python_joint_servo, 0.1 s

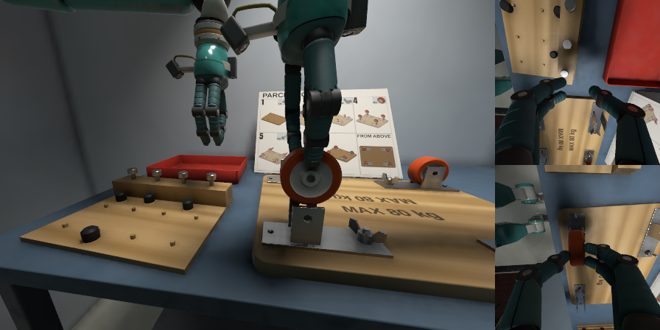R joints 118 44 -69 116 102 -98 99, 378 -32 133, 1 -9 -100, 100 -1 1, 19, tips 0 -19 145, 12 17 146, -12 17 147. L joints 113 57 -70 98 -81 96 68, 509 115 134, 0 1 -100, 100 1 0, 34, tips 0 26 146, 12 -25 147, -12 -25 147. Torso joints 403. Base. Camera 191 12 159, 96 12 -25, 13 -99 0
right.servo_j([2.051, 0.777, -1.203, 2.032, 1.779, -1.716, 1.734])
right.gripper.move(0.019)
right.move_thumb(0.000, -0.019, 0.145)
right.move_index(0.012, 0.017, 0.146)
right.move_middle(-0.012, 0.017, 0.147)
left.servo_j([1.972, 0.986, -1.220, 1.712, -1.418, 1.668, 1.187])
left.gripper.move(0.034)
left.move_thumb(0.000, 0.026, 0.146)
left.move_index(0.012, -0.025, 0.147)
left.move_middle(-0.012, -0.025, 0.147)
torso.move(0.403)
base.move(0.000, 0.000, 0.000)

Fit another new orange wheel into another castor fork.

right.servo_j([2.037, 0.774, -1.212, 2.038, 1.761, -1.707, 1.738])
right.gripper.move(0.004)
right.move_thumb(0.000, -0.008, 0.142)
right.move_index(0.012, 0.008, 0.144)
right.move_middle(-0.012, 0.008, 0.144)
left.move_middle(-0.012, -0.024, 0.147)
